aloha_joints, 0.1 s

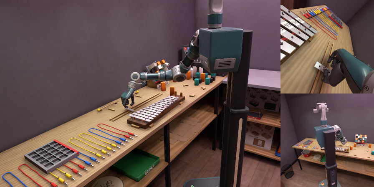R joints 18 36 -9 75 65 -67 -53, 548 -297 34, -1 1 -100, 70 72 0, 13, tips 18 27 106, 17 67 108, 7 43 74, -10 40 66, -21 39 60. Torso joints 800. Base. Camera 483 1197 670, -1 -94 -34, -100 4 -6
[0.316, 0.620, -0.154, 1.313, 1.142, -1.173, -0.924, 0.14, 0.018, 0.027, 0.106, 0.017, 0.067, 0.108, 0.007, 0.043, 0.074, -0.010, 0.040, 0.066, -0.021, 0.039, 0.060, 0.800, 0.000, 0.000, 0.000]

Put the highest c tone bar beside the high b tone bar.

[0.309, 0.622, -0.152, 1.322, 1.142, -1.172, -0.920, 0.14, 0.018, 0.027, 0.106, 0.017, 0.068, 0.107, 0.007, 0.043, 0.074, -0.010, 0.040, 0.066, -0.022, 0.039, 0.059, 0.800, 0.000, 0.000, 0.000]
